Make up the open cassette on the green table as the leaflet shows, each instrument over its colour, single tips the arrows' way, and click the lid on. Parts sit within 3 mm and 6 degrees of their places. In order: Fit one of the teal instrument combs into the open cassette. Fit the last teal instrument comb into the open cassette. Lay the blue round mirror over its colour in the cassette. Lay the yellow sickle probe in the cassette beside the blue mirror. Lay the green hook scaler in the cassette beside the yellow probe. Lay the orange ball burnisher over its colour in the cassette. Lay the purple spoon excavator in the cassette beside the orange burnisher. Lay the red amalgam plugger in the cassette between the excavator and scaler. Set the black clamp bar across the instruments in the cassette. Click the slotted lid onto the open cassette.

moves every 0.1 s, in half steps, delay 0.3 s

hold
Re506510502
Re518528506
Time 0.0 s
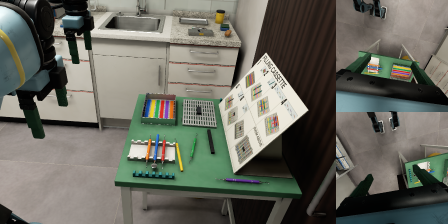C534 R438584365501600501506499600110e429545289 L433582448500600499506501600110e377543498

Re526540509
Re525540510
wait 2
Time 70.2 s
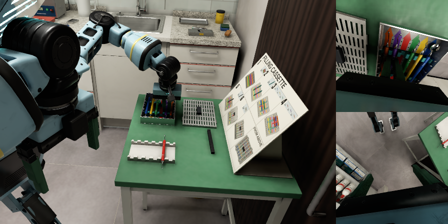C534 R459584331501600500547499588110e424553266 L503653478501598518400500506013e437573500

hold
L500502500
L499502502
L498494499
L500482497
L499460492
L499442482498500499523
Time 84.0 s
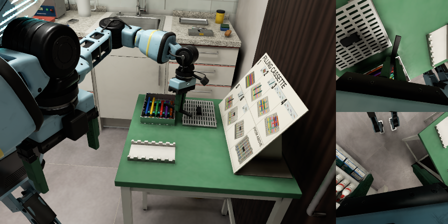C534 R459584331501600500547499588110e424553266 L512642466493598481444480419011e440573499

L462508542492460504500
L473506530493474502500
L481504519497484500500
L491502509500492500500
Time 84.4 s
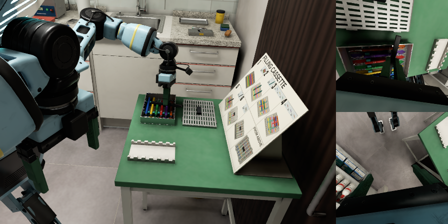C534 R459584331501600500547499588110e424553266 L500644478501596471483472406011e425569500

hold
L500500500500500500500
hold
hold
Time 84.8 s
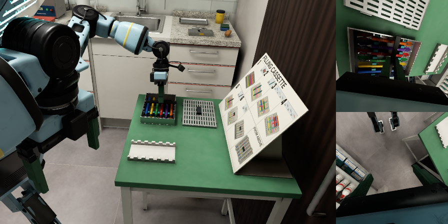C534 R459584331501600500547499588110e424553266 L497644481503595469493470405011e421568500

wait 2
L500502500
L497506500
L495510504499498502500
L495510504
L496510502
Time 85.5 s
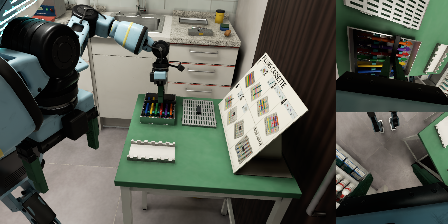C534 R459584331501600500547499588110e424553266 L497645481504595469493469405011e421568500

L494508501
L492504501502500501500
L494504501502500504500
L497508500501500508500
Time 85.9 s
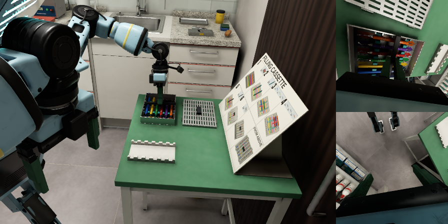C534 R459584331501600500547499588110e424553266 L496647482503595469494469405011e421568500

L502510501500500510500
L502506504
L502502504507500500500
L500504503521500498500e502490497
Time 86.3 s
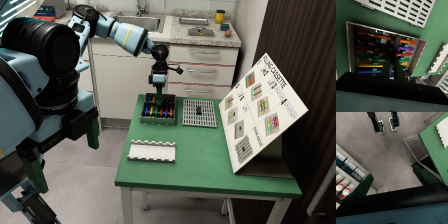C534 R459584331501600500547499588110e424553266 L495648482499595470495470405011e423568500

L500508503530500500500
L500510503533500499500
L500510503530500500500
L502510501523500499500
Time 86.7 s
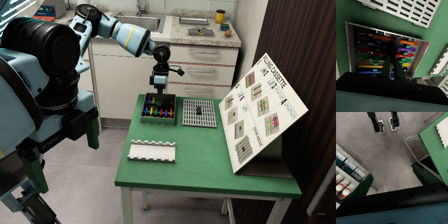C534 R459584331501600500547499588110e424553266 L495649482499598479496479402011e424566499

L500506500516500499500
L500500500494500501500
hold
hold
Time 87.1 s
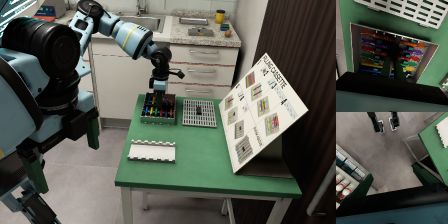C534 R459584331501600500547499588110e424553266 L495650483500600499496499400011e427562498

hold
hold
hold
L500502500506500499500
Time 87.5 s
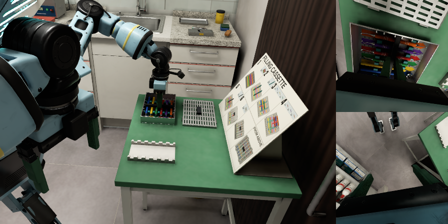C534 R459584331501600500547499588110e424553266 L495650483499600495496495400011e427563498

L500504500511500498510
L500504500508500499508
hold
hold
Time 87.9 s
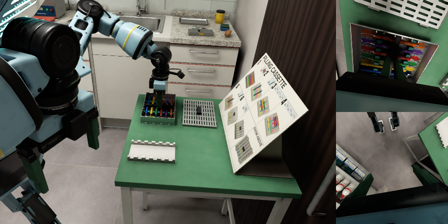C534 R459584331501600500547499588110e424553266 L495650483500600498496498400012e427562498

L500494500
L500470500
L503448500500504500525
L524454498500528500500
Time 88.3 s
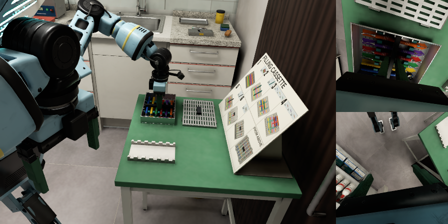C534 R459584331501600500547499588110e424553266 L495650483500600500496500400019e427562498

L550472499500552500500e532524506
L566490498499568502500e551538508
L573496499500574500500e562538503
L577498499500572500500e567540500
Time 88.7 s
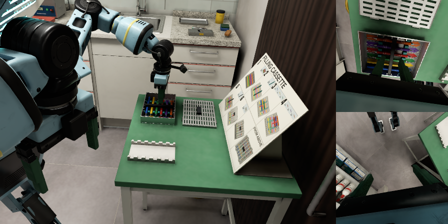C534 R459584331501600500547499588110e424553266 L500642482500600500476500403044e429562498

L578500498500570500500e567544497
L571502497500570500500
L563504499501572498500
L559506501501574498500
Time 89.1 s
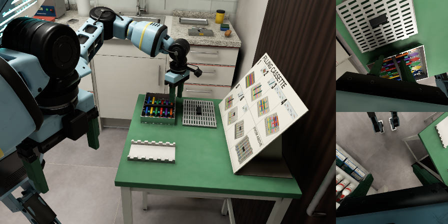C534 R459584331501600500547499588110e424553266 L517641482499600500430499428044e443571498

L557506500500572500500
L554506500500564500500
L547506500500554497500
L533506499500540497500
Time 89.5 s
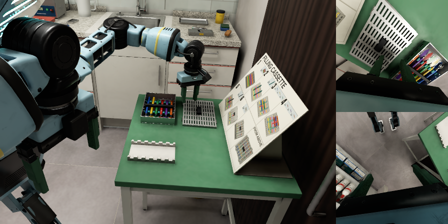C534 R459584331501600500547499588110e424553266 L530642482499600500403499474044e454579496

L523502499500526500500
L512500501502512501500
hold
L500500500
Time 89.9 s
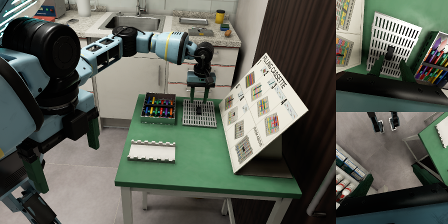C534 R459584331501600500547499588110e424553266 L538643482500600500400500505044e461584493

hold
hold
L502518497500502500490
L502536494
L503544492
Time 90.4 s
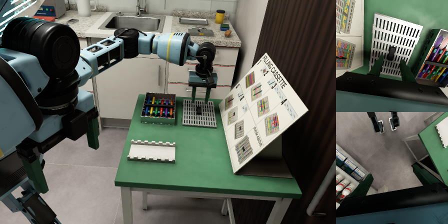C534 R459584331501600500547499588110e424553266 L538643482500600500400500506044e462584493

L502538497
L501530498
L500520500
L500512500
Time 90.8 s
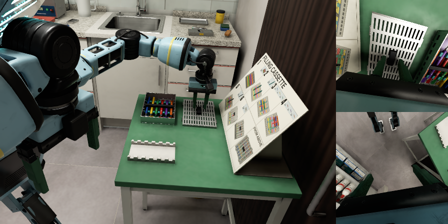C534 R459584331501600500547499588110e424553266 L539651481499600500400499507034e463586492

hold
L500500500
L500498500500502500466
hold
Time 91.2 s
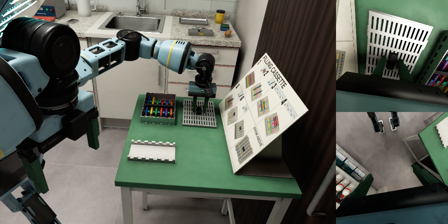C534 R459584331501600500547499588110e424553266 L539654481500600500400500507034e463586492

hold
hold
hold
hold
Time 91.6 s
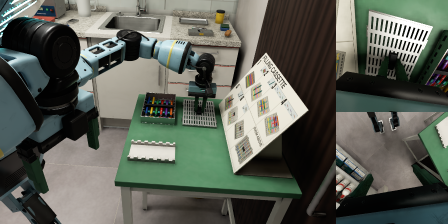C534 R459584331501600500547499588110e424553266 L539654481500600500400500508018e463586492

L500476500
L497450500
L490432500
L477432501498498499500
L456454503e456472520
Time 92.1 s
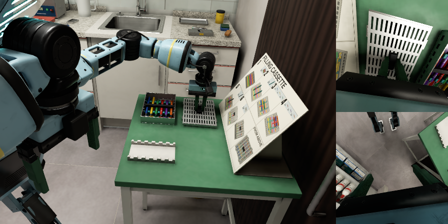C534 R459584331501600500547499588110e424553266 L539649481499600500400499508018e463585492

L434484502500496500500e441466524
L434504502e441462519
L444510502502496501500
L463510500
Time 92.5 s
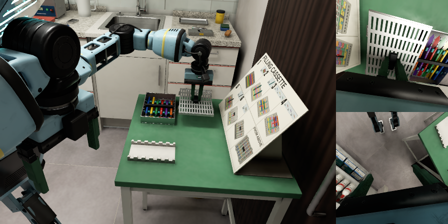C534 R459584331501600500547499588110e424552266 L530640481500600500400500506018e454579496

L476506500
L487504501
hold
hold
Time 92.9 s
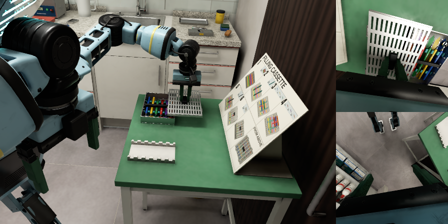C534 R459584331501600500547499588110e424553266 L521642481500600500400500505018e446574498

L500498500
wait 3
L474500501
L449500502
L426500506
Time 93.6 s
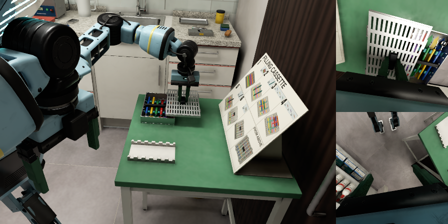C534 R459584331501600500547499588110e424552266 L520642481500600500400500505018e446573498

L416500506
L422502505e429474503
L434502502500500500500
L454508501
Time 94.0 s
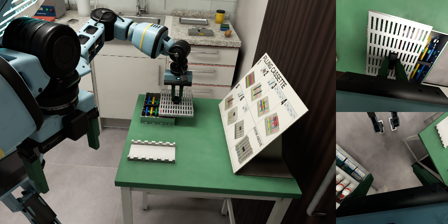C534 R459584331501600500547499588110e424552266 L509642482500600500400500505018e433566499

L472514502
L489518502
L499516502
L500514500
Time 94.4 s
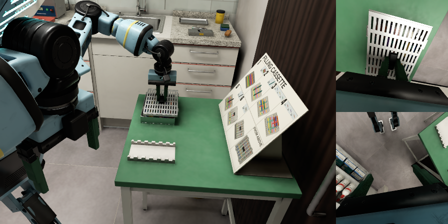C534 R459584331501600500547499588110e424553266 L496644483500600500400500505018e424564499

L500510503
L500508500
hold
hold
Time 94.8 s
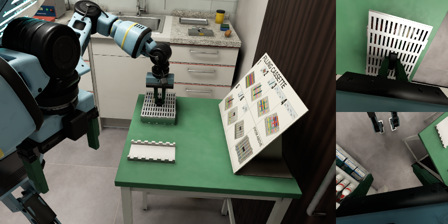C534 R459584331501600500547499588110e424553266 L495646483500600500400500505018e425564499

L500514500
L500518500
L500524500
L500528500
L500528500
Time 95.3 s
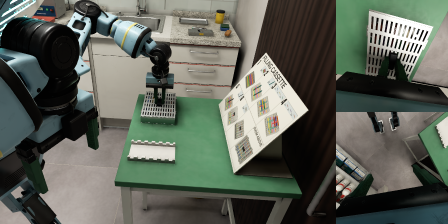C534 R459584331501600500547499588110e424553266 L495646483501600500400501504018e425564499

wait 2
L502516501
L500510500
L500504500
L500498500
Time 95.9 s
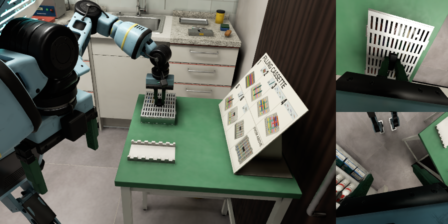C534 R459584330501600500547499588110e424553266 L495648483500600501400500504018e425564499

L500496500
hold
hold
L500498500500500500514
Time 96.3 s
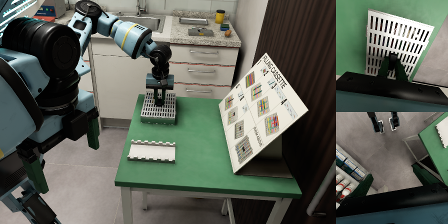C534 R459584331501600500547499588110e424553266 L495648483500600500400500504018e425564499

L500496500500500500540
L500472500500500500540
L497446500500500500526e478494499
L489428505
L480422510
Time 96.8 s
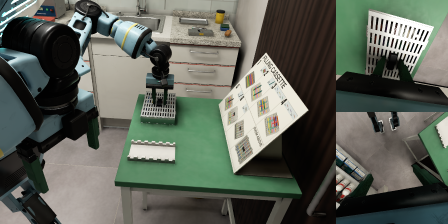C534 R459584331501600500547499588110e424553266 L495645483500600500400500504049e424563499

L460426521
L440434531
L428444537
L427452539e418512487
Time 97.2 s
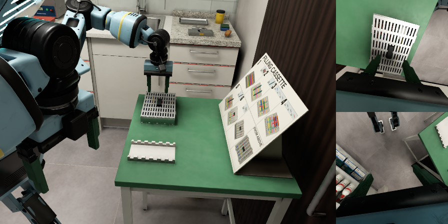C534 R459584331501600500547499588110e424553266 L491629485500600501400500504060e416559497

L436462533e430542498
L450472528e448552504
L466480520e467532501
L476488512499500502500
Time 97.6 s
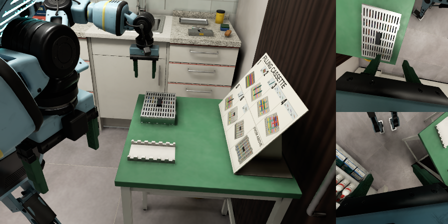C534 R459584331501600500547499588110e424553266 L476618493501600501400501504060e399561494

L488494506
hold
hold
hold
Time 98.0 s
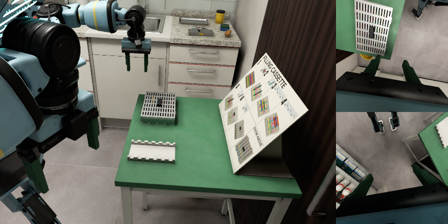C534 R459584331501600500547499588110e424553266 L471615496500600500400500504060e393566494

hold
hold
hold
hold
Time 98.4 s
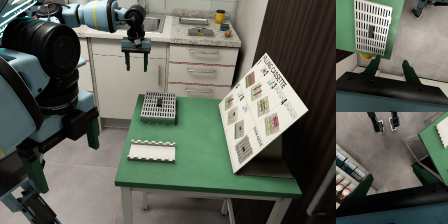C534 R459584331501600500547499588110e424553266 L471615496500600500400500504060e394565494

hold
hold
hold
hold
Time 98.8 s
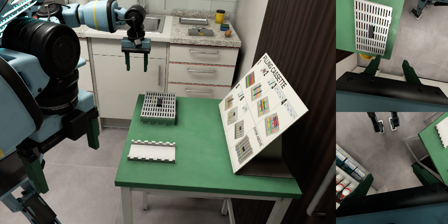C534 R459584331501600500547499588110e424553266 L471615496500600500400500504060e394565494

hold
hold
hold
hold
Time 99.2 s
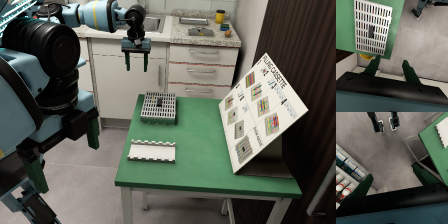C534 R459584331501600500547499588110e424553266 L471615496500600500400500504060e394565494

done
